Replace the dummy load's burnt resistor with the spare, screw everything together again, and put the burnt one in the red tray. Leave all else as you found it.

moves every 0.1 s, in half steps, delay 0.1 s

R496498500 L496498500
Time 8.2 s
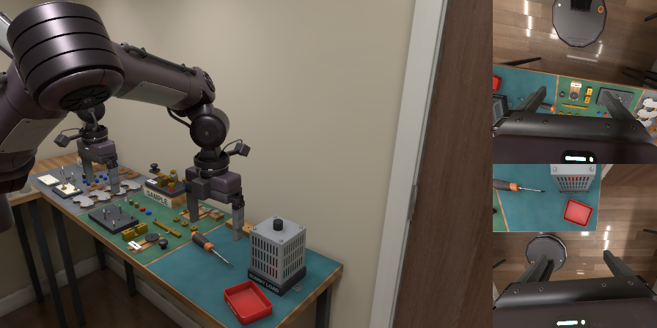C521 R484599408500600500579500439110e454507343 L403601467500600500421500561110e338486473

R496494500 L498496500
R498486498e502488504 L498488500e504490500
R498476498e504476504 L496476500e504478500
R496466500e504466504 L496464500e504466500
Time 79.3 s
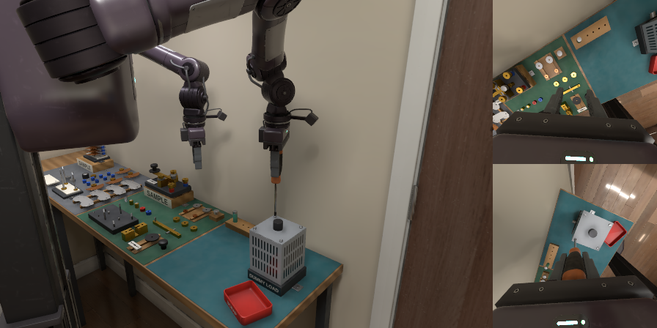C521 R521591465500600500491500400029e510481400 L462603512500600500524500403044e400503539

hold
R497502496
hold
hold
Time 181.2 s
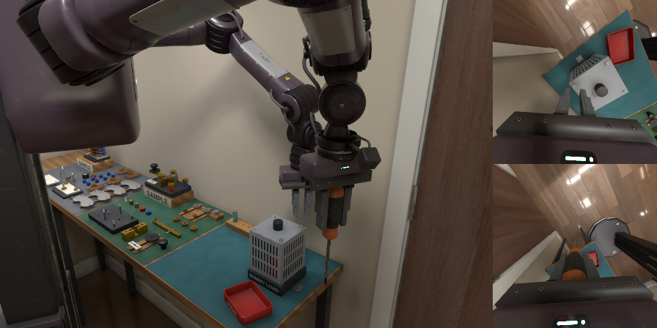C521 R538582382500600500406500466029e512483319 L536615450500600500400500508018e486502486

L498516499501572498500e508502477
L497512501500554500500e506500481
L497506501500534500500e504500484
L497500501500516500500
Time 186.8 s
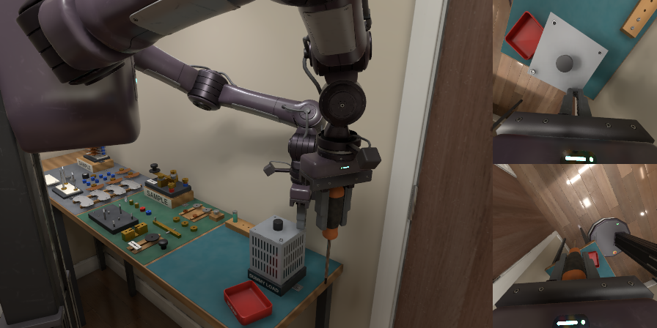C521 R538582382500600500406500466029e512483319 L536622450500600500510500599008e474540487

L496496500500398500500
L496496500500406500500
L497496501500442500500
hold
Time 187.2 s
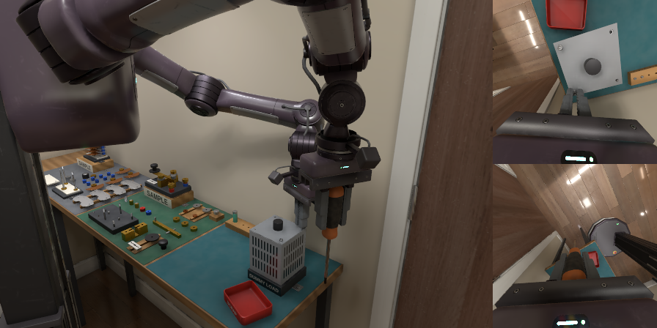C521 R538582382500600500406500466029e512483319 L536622450500600500449500586008e472543486

hold
hold
L496476500501500498500e516470513
L494458503e522446530
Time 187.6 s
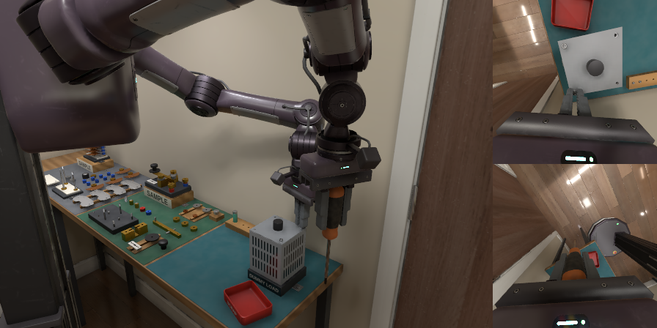C521 R538582382500600500406500466029e512483319 L536620450500600500448500585008e473540487

L486458522500498500500e514448540
L475470537500496500500e501460548
L464490556501494498500e484468562
L454510571501494498500e471476569
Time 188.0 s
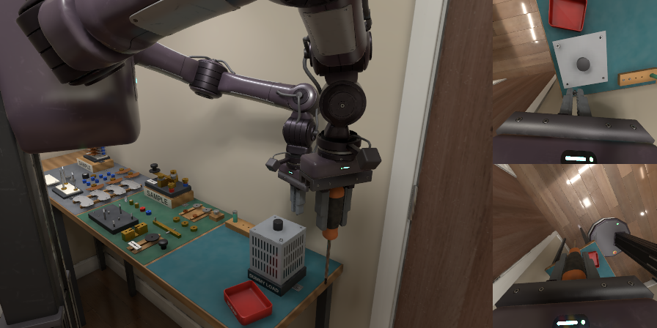C521 R538582382500600500406500466029e512483319 L532614457501600501446500584008e473531500

L451526576502494497500e461488565
L451536576502492497500
L454542575502492497500
L455546573502492497500
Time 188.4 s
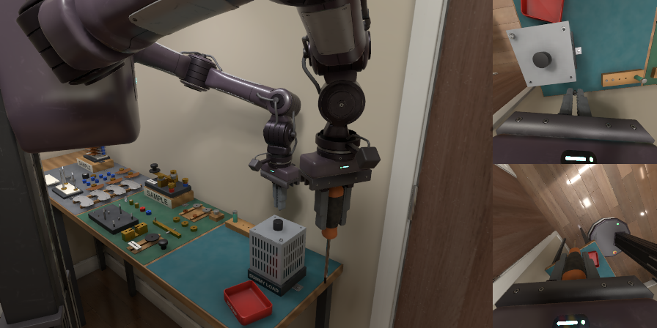C521 R538582382500600500406500466029e512483319 L521622474503600503441500581008e462531514

L454548571502494497500
L455550569504494497500
L457552570502492497500
L457554570502492497500
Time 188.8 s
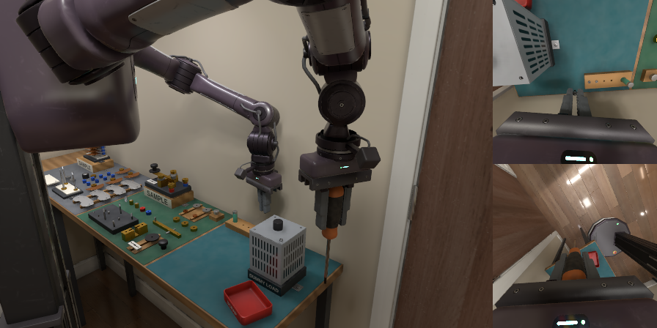C521 R538582382500600500406500466029e512483319 L512633490505600505437500577008e450534522

L459556566502494497500
L461558563502494497500
L465558554502494497500
L471552544
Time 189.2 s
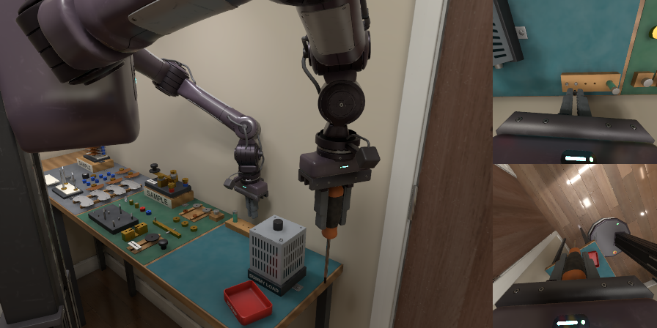C521 R538581382500600500406500466029e512483319 L504647504507600507433500574008e441536525

L483542523501498498500
L493530508
L497514501
L498502499
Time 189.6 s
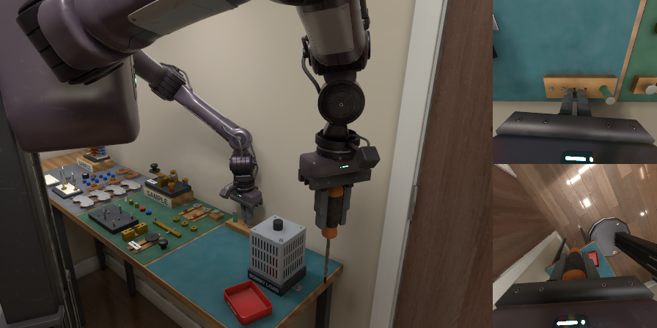C521 R538582382500600500406500466029e512483319 L502654507508599507432500574008e440539524

hold
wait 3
L499498497
hold
L499498497
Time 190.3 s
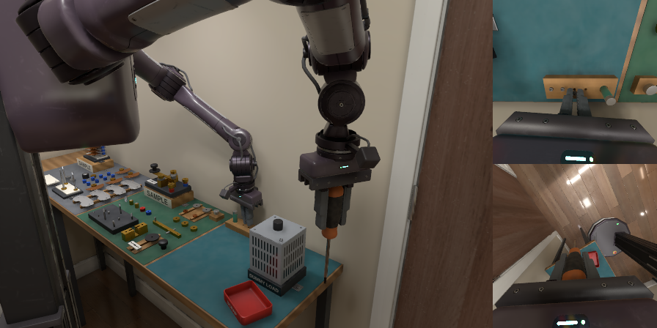C521 R538582382500600500406500466029e512483319 L502654507508599507432500574008e440539524

hold
hold
L497502501
L497504501
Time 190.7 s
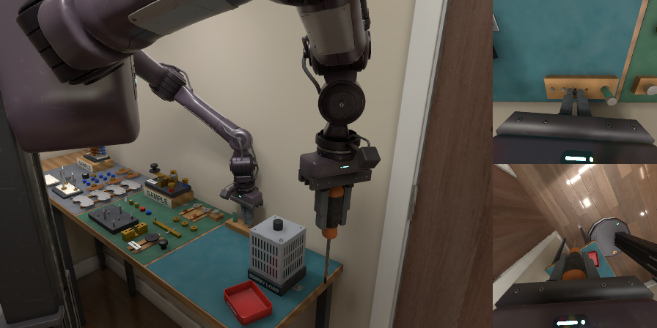C521 R538582382500600500406500466029e512483319 L502654507508599507432500574008e440539524

L498504499
L498504499
L498504499
L498504499
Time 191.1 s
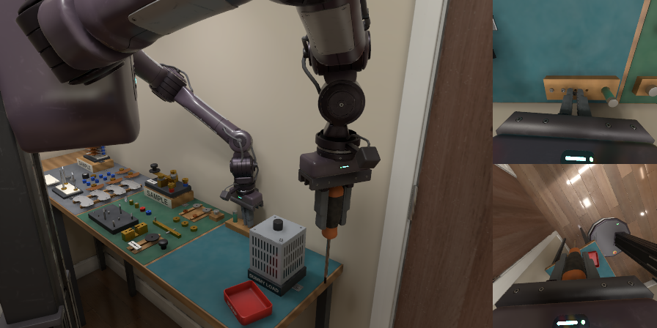C521 R538582382500600500406500466029e512483319 L502655507508599507432500573008e440540523

hold
hold
hold
L497502501
L497506501500500500510
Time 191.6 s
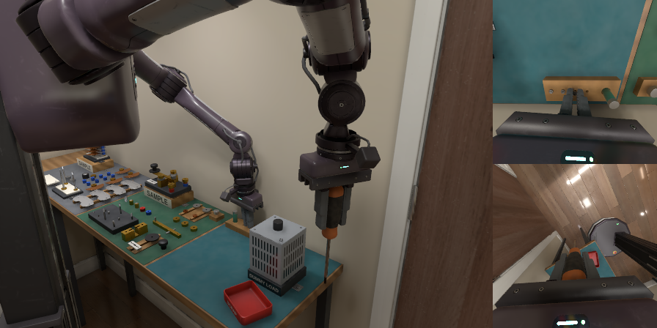C521 R538582382500600500406500466029e512483319 L502656507508599507432500574008e440540523

L498504499500500500506
hold
hold
L498494499500500500503
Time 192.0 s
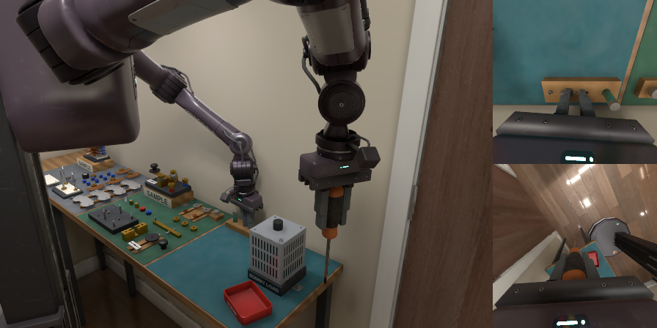C521 R538582382500600500406500466029e512483319 L502657507508599507432500574014e440541523

L498474495
L500454491500504500500e502478513
L503450481502526501500e509474512
L504456472504550505500e519476506
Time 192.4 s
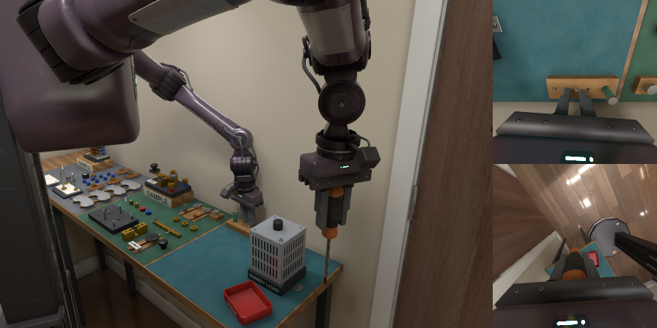C521 R538581382500600500406500466029e512483319 L502650506508599507435500576018e440536525

L506462469505574507500
L509466468505590507500
L508466465505596507500
L507466463505598507500e535472494
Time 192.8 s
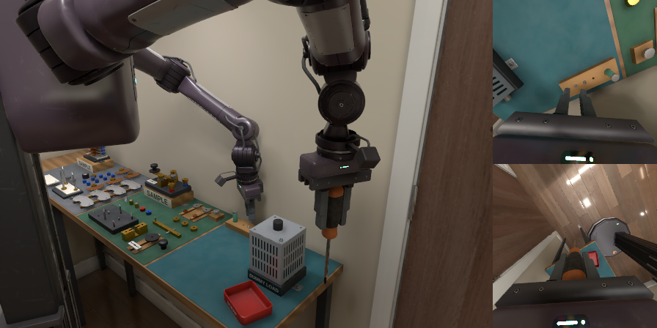C521 R538582382500600500406500466029e512483319 L504642499507600506490494599018e445531526

L509466459505598507500e539470492
L509464459506598506500e541472488
L509464455505598507500e540472486
L512464454505598507500e542472482
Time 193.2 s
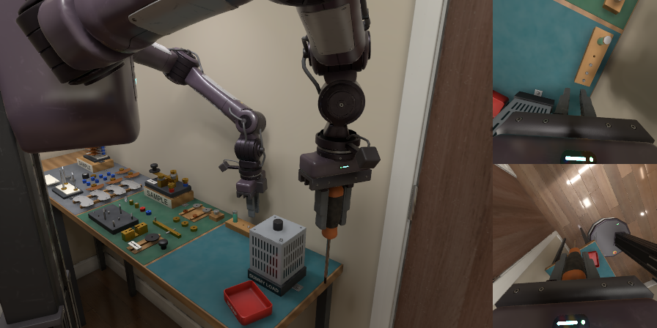C521 R538582382500600500406500466029e512483319 L507634490506600505561492578018e453524524

L511466451503598506500e540472481
L511466451503596506500e542472478
L510466449503596506500e545470472
L510468449504598505500e545470468
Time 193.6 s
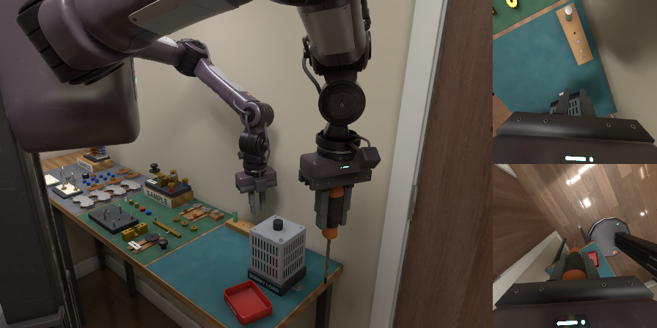C521 R538582382500600500406500466029e512483319 L510627479505600504599495514018e462518520

L512468449503598504500
L512470449502598505500
L513470448502598505500
L510472449502598505500
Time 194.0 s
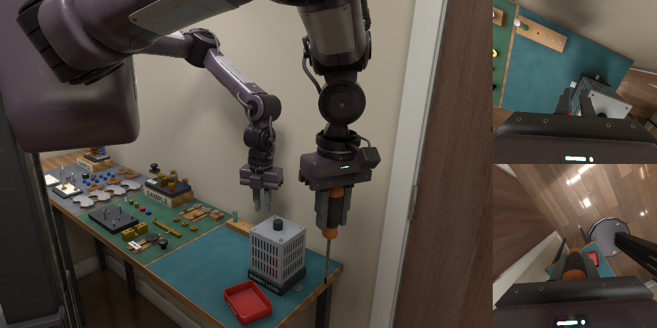C521 R538582382500600500406500466029e512483319 L513620467504600503581499442018e471511512

L509474450503598504500e539464455
L511478451501598503500
L511480451501598503500
L509482455501598503500
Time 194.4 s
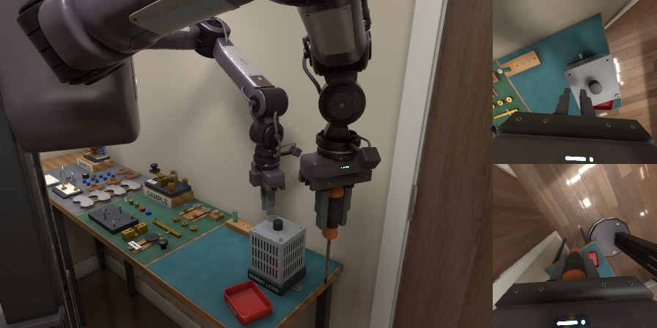C521 R538582382500600500406500466029e512483319 L516615456502600502519502402018e478503503

L510484457500598504500
L509486459500598504500e525470447
L508490461499598502500e521468450
L507494463499598502500
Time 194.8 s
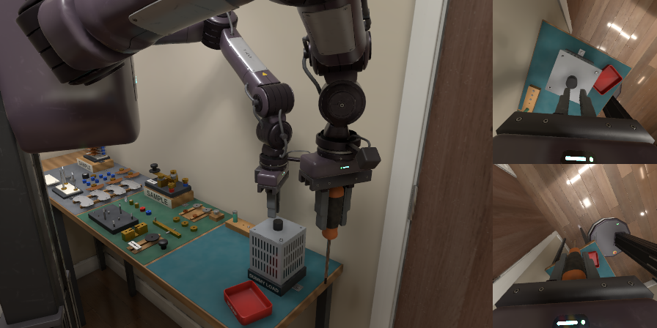C521 R538582382500600500406500466029e512483319 L519612446501600501446502416018e483497492

L507498467499598502500
L505502471500598500500
L506506473500598500500e509498466
L504510477499598502500e507512474
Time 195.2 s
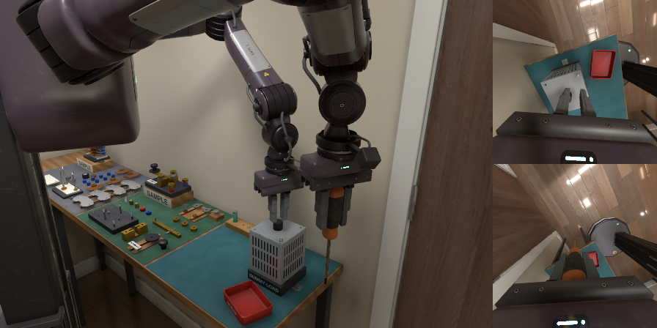C521 R538582382500600500406500466029e512483319 L520612438501600501403501477018e486493483

L503514483499596502500e506520481
L501518487500594500500e505520482
L498520492500584500500
L497518496500568500500
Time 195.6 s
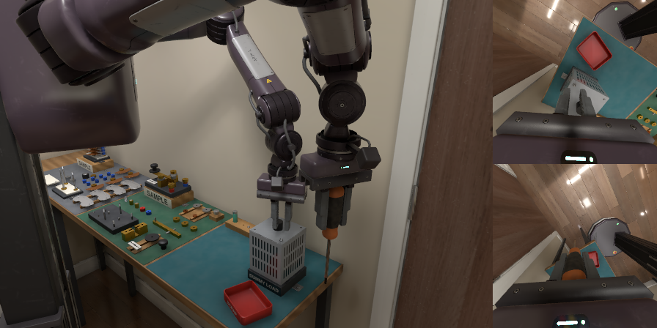C521 R538582382500600500406500466029e512483319 L521616434500600500412500547018e487496478

L499512497498550499500
L498510499500532500500
L496504503500516500500
hold
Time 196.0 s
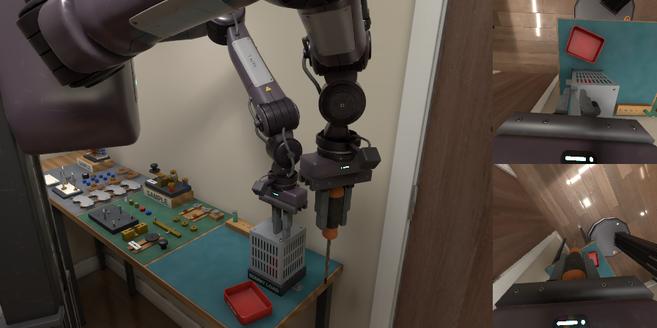C521 R538582382500600500406500466029e512483319 L522619434500600500432500574018e488495475

hold
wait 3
L496500503
hold
L496498503
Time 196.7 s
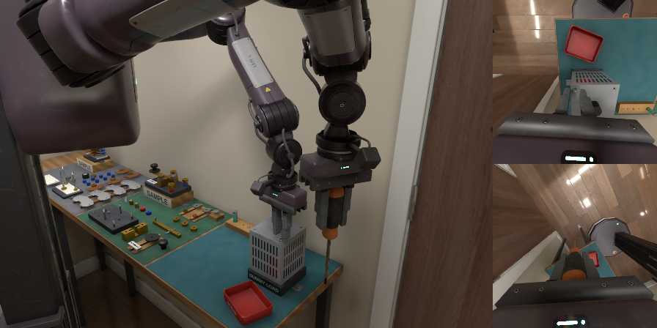C521 R538582382500600500406500466029e512483319 L522619434500600500433500574018e488495475

hold
hold
L497506501
L497516501
L496518503
